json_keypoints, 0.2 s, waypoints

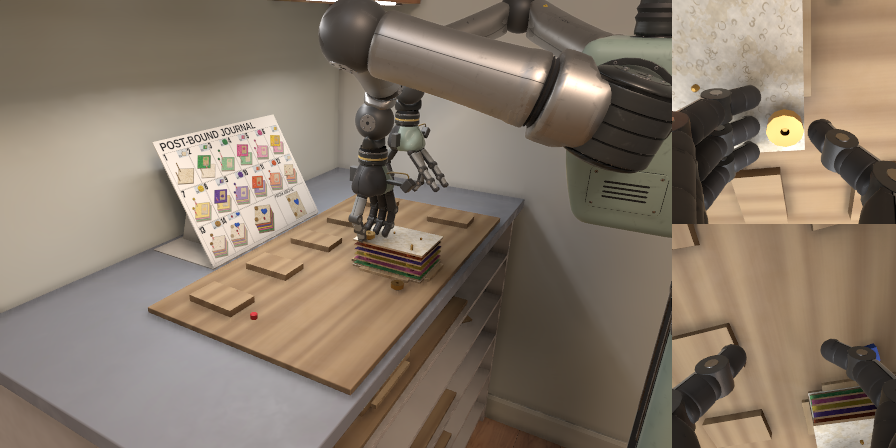R 537 -216 992, 0 0 -100, -99 13 0, 52, tips 0 -36 145, 23 103 129, 0 34 147, -23 103 129. L 501 38 957, 0 0 -100, 16 99 1, 34, tips 0 26 145, 23 -25 146, 0 -25 146, -23 -25 146. Base. Camera 49 948 1373, 47 -80 -37, -86 -51 1
{"right": {"points": [536.6, -216.0, 1111.7, 572.6, -220.5, 991.7, 500.8, -210.9, 991.7], "thumb": [0.0, -36.3, 144.8], "index": [23.0, 102.8, 128.9], "middle": [0.0, 33.8, 146.6], "ring": [-23.0, 102.8, 129.1]}, "left": {"points": [499.9, 37.5, 1076.7, 504.8, 64.4, 956.8, 496.3, 11.6, 956.5], "thumb": [0.0, 26.4, 145.4], "index": [23.0, -24.5, 146.5], "middle": [0.0, -24.8, 146.5], "ring": [-23.0, -24.6, 146.4]}, "base": [0.0, 0.0, 0.000]}

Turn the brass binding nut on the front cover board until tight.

{"right": {"points": [536.8, -215.8, 1111.6, 572.5, -220.4, 991.6, 501.1, -210.8, 991.6], "thumb": [0.0, -36.4, 145.0], "index": [23.0, 102.7, 128.9], "middle": [0.0, 33.6, 146.7], "ring": [-23.0, 102.8, 129.3]}, "left": {"points": [500.0, 37.5, 1076.3, 492.8, 63.4, 956.3, 508.4, 12.3, 956.2], "thumb": [0.0, 26.4, 145.3], "index": [23.0, -24.1, 146.4], "middle": [0.0, -25.2, 146.5], "ring": [-23.0, -24.2, 146.3]}, "base": [-0.1, 0.0, 0.000]}
